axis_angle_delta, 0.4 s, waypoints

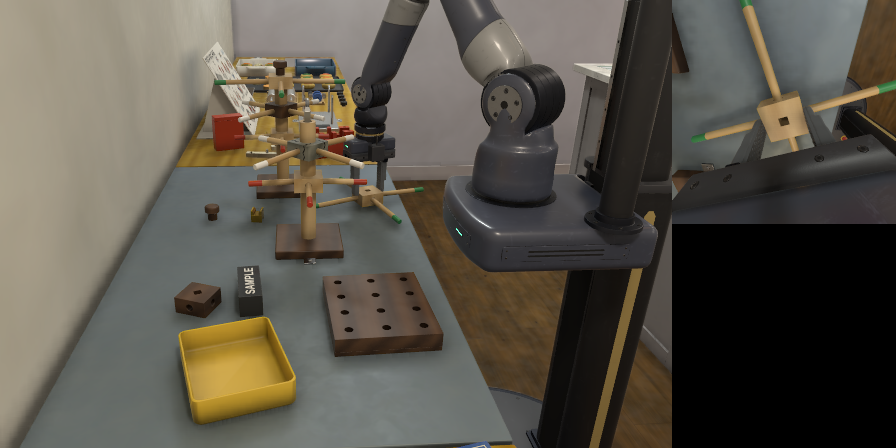R 291 -279 842, 0 0 -100, -94 -34 0, 53. Base. Camera 462 1009 1323, -7 -91 -40, -100 7 1

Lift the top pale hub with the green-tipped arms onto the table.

position: 0.0 0.0 -0.9; rotation: -0.61 -0.38 -0.69 0.1; gripper: 4.3
